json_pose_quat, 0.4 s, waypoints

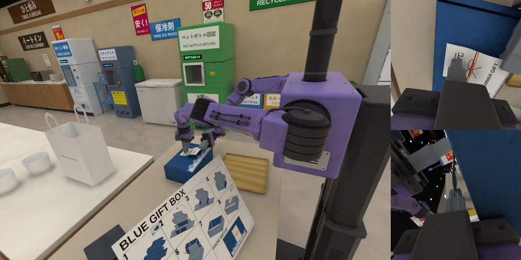R 519 -79 115, -2 100 0, -21 0 -98, 0. L 601 -41 103, 5 -3 -100, -100 -2 -5, 0. Base. Camera 91 683 637, 47 -78 -43, -87 -48 -9
{"right": {"position": [0.519, -0.079, 0.115], "rotation": [0.702, -0.704, 0.067, 0.079], "gripper": 0.000}, "left": {"position": [0.601, -0.041, 0.103], "rotation": [0.006, -0.713, 0.700, -0.029], "gripper": 0.000}, "base": [0.000, 0.000, 0.000]}

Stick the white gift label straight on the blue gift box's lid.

{"left": {"position": [0.601, -0.041, 0.095], "rotation": [0.007, -0.713, 0.701, -0.029]}}
